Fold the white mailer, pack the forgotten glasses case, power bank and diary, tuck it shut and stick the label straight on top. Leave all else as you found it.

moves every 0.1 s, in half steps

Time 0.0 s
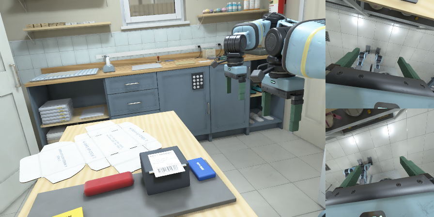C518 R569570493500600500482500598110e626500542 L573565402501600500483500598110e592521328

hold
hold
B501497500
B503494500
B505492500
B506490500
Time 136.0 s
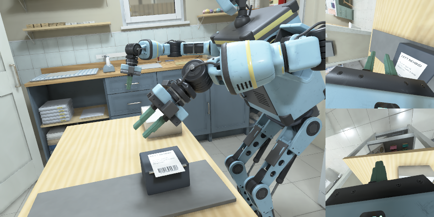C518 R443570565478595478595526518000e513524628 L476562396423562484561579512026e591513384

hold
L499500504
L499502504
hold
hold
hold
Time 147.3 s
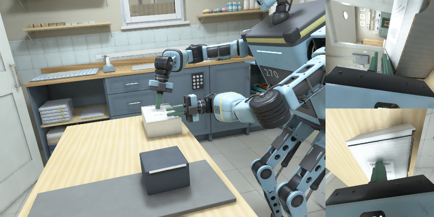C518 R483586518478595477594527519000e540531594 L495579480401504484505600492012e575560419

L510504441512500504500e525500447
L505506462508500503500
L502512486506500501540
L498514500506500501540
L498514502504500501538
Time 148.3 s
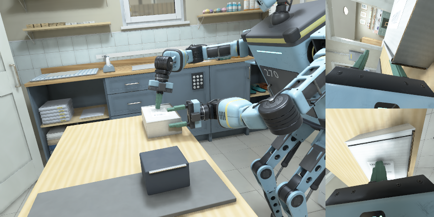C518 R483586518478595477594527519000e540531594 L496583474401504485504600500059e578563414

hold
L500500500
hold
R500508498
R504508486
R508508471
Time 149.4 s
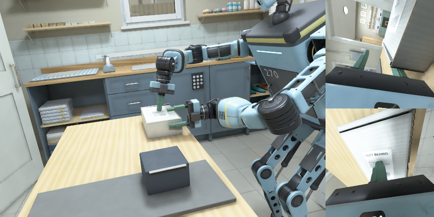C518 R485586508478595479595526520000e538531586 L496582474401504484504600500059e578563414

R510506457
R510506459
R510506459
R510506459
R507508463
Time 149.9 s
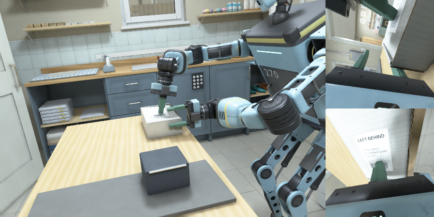C518 R487586498478595479594526520000e537531578 L496582474401504484504600500059e578563414

R506506475
hold
hold
hold
R501476496 L504490486
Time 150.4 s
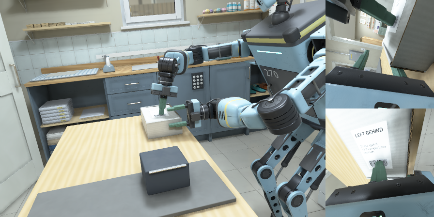C518 R488585496478595479595526520000e537531576 L496582474401504484504600500060e578563414

R500448500498500500540 L508476469503502496500
R494434517498500500540 L513450461503500490500e508462453
R487442539500500500540 L517428466502500482500e505446452
R476448559500500500540 L516414468503500480500e504440454
R470456575500500500528 L518422470503500480500e503444460
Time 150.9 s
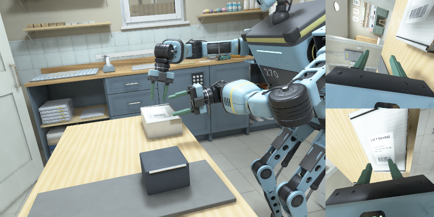C518 R484570505478595478595526520053e537524581 L499565465403517485516599503059e580552402

R467458580 L511452481502500486500
R467458580 L503482494
R467458580
R469462577
R481478548
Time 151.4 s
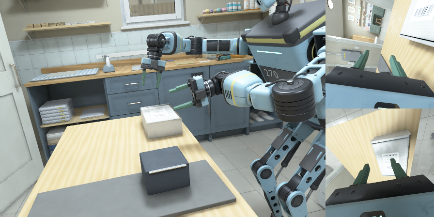C518 R476559526478595478595526520060e540520594 L500561463403521485521598503059e580547399

R494492515
hold
hold
hold
hold
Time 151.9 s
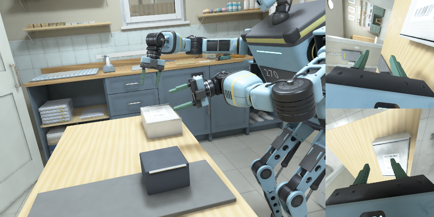C518 R476559527479595478595526520060e540520594 L500561463403521485521598503059e580548399

hold
hold
hold
hold
hold
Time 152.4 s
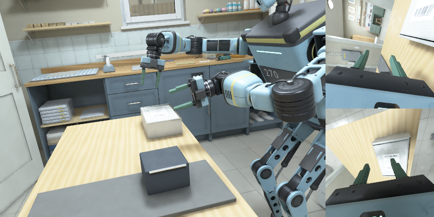C518 R476559527479595478595526520060e540520594 L500561463403521485521598503059e580548399

done
